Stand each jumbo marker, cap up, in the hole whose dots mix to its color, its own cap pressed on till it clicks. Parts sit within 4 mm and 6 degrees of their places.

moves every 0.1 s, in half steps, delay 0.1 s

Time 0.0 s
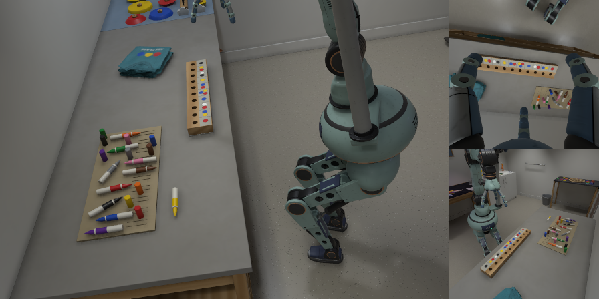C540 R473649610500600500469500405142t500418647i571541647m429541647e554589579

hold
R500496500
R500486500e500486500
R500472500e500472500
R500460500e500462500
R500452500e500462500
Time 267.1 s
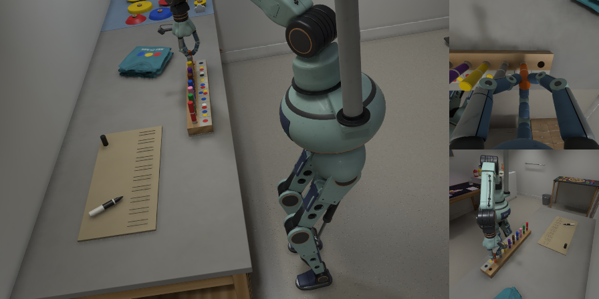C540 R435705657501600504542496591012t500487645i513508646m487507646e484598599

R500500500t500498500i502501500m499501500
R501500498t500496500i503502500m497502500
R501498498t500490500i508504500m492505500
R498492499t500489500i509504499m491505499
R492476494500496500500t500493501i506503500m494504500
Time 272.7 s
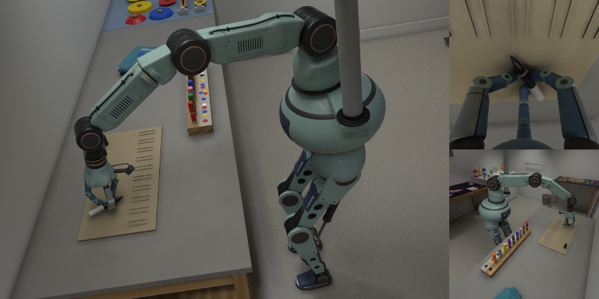C540 R377729477490599493458489410025t500479646i521512647m486508647e458631510

Rm505498500
Rt500501500i495497498m503498498
Rt500505498i491495496m507496495
Rt500508497i487493494m510494493
hold
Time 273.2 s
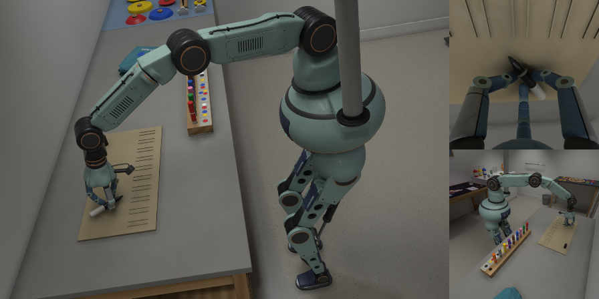C540 R377729477490599493458489410019t500481645i519510646m490504645e458631510

hold
Rt500504499i488494496m508499497
Rt500503499i488494495m508501497
hold
hold
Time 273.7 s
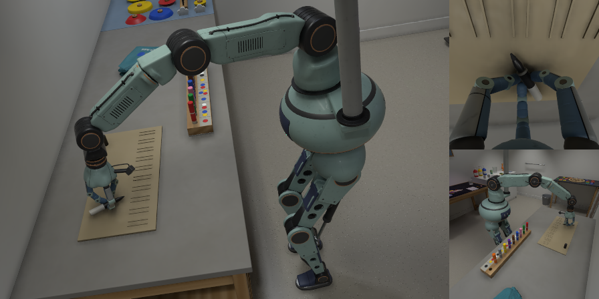C540 R377729477490599493458489410014t500485644i519510646m491500644e458631510

R500484503
R502466511497504498500
R510448534490514493500m508502497
R518442560482524487500i488493494
R525440588477534481500
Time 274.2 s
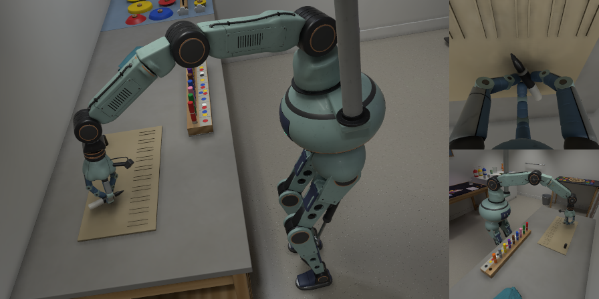C540 R379721482492599489452486414014t500485644i519510646m491501644e458619516

R530442608474540478500
R533446618472542477500
R535450625472542477500m509503497
R536456623471542479500
R536460623471542479500
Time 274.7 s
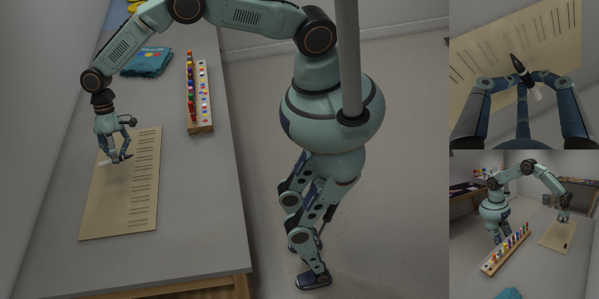C540 R388706511501594465421479442014t500485644i519510646m492501644e461601539

R537460626470544480500
R538464624470542480500
R537464626469542482500
R537468626469542482500
R538468627470544483500
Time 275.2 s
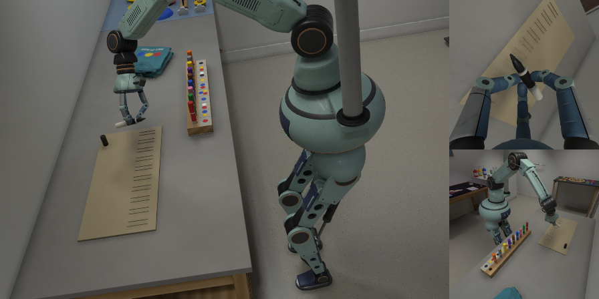C540 R398696544496580439403484484014t500485644i519510646m492501644e468594564

R541470627467544484500m509503497
R538472624469542485500
R539476623469542485500
R540476625468544486500t500502499
R541478627467544488500
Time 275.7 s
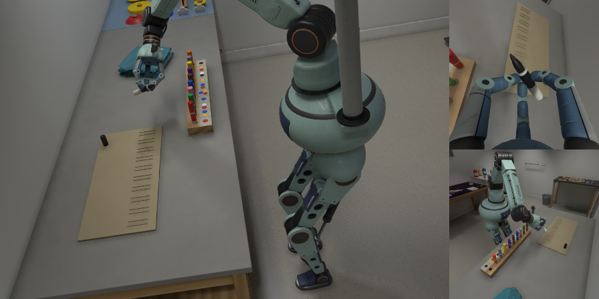C540 R409687577477560423404499528014t500485644i519510646m492501644e477595587

R540480625467542488500m509504497
R540480625467542488500
R540484625467544488500i489494495m508499497
R539488623468544489500
R540490625467544491500
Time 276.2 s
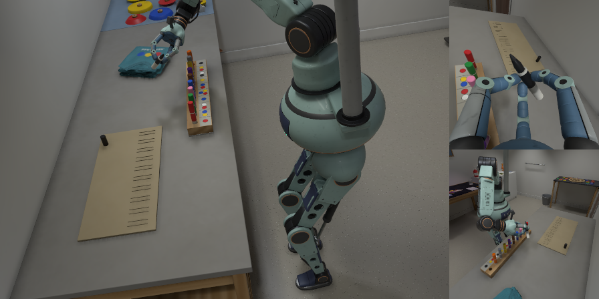C540 R419681611451540422424523560014t500485644i519510646m492501644e489602607

R541494624467542491500
R541500624467542491500m508501497
R541506624467542491500
R539518620469542492500
R537532616469544492500
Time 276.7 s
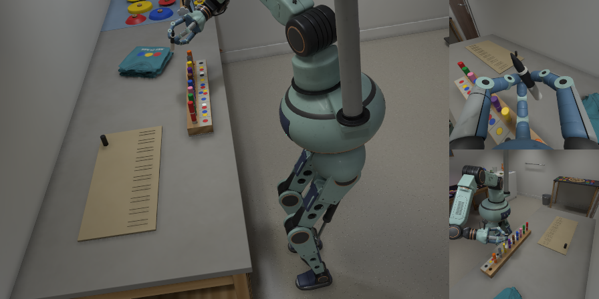C540 R430680646426523437453550573013t500485644i519510646m492500644e503615622

R533560604466544492500
R528584584464542491500
R515594548464540491500
R506592519465538490500m508502496
R502574501473530490500m507500496
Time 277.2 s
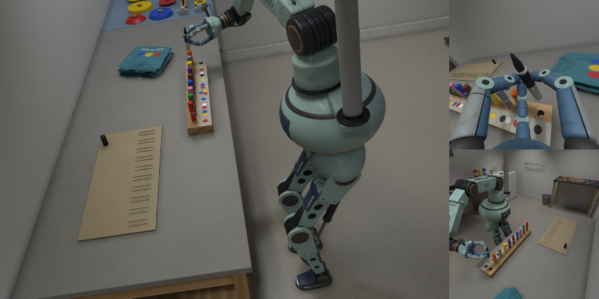C540 R437699668408513463485575564013t500485644i519510646m492500644e510632630

R500548497480522493500
R500524497m507501497
R498508499497504498500
hold
R498500499
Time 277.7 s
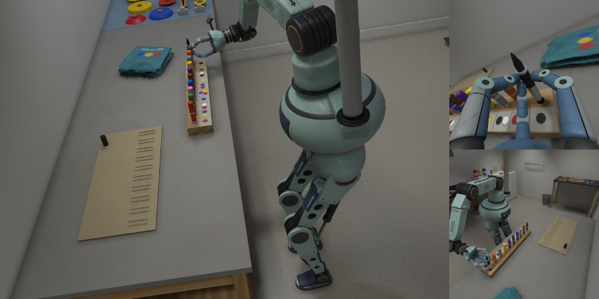C540 R437708668404512475496583555013t500485644i519510646m492500643e510633630

hold
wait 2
R500502500
R501506498503500500500
R501510498506500499500
R501512498
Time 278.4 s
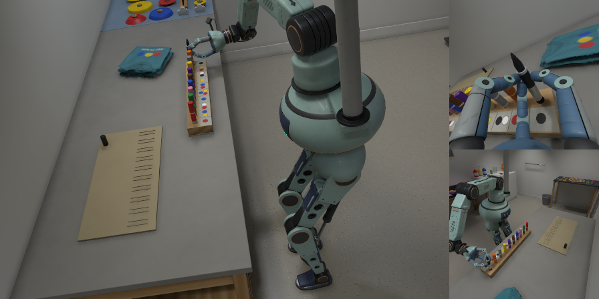C540 R437709668404513475496582557013t500485644i519510646m492500643e510634630

R500510500503500500500t500503499m506502498
R498508499
R497506498
R497504498t500502499m507502498
R500504500
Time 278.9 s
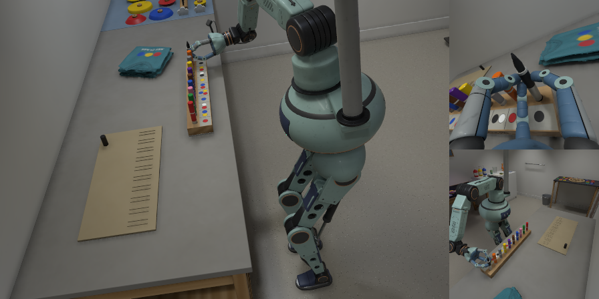C540 R437711668404514475497581558013t500485644i519510646m492500643e509635630

R502506501m507501497
R502508501
R500510500
R500512500
R500512500
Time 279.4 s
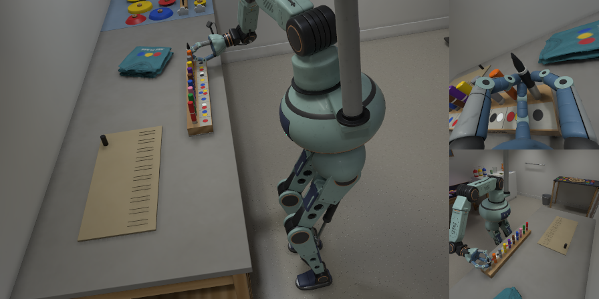C540 R437713668404514475497581558013t500486644i519510646m492500643e509637630

R500512500501500496500
R500510500503500485500
R500508500507500478500
R501508498508500476500
R501510498506500475500
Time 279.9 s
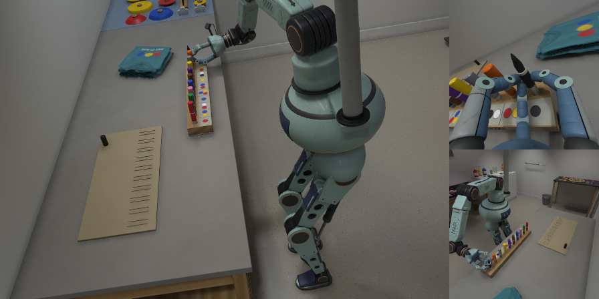C540 R437716668406526476506579561013t500486644i519510646m492500643e508632629

R500508500506500475500
R500506500506500482500
hold
R500500500501500496500
hold
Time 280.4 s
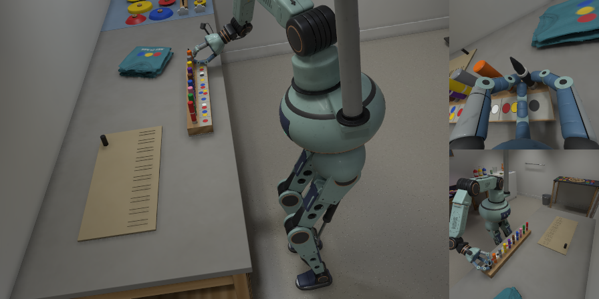C540 R437718668411540477518575564013t500486644i519510646m492499643e507627628

hold
Rt500500499i490495495m504501498
R500498500t500496501i495498498m497506501
Rt500491502i501501500m488511503
R500496500t500490503i504503501m486512504
